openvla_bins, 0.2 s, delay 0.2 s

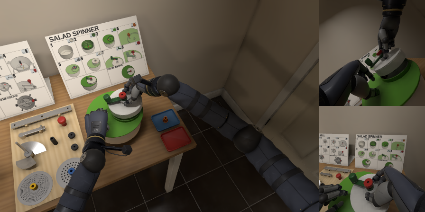R -132 -30 840, -60 61 52, -32 -77 55, 17, tips 16 26 124, 15 69 126, 6 45 62, -10 43 56, -22 42 51. L -205 45 829, -9 -7 99, 6 100 8, 15, tips 14 -19 127, 16 -56 125, 6 -43 74, -10 -40 66, -22 -39 60. Base. Camera 856, 3 -59 -81

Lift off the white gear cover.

147 116 131 128 128 128 5 128 128 128 128 128 128 128 128 128 128 128 128 128 128 128 129 125 127 125 133 111 101 128 126 128 128 126 128 128 128 128 128 128 128 128 128 128 128 128 128
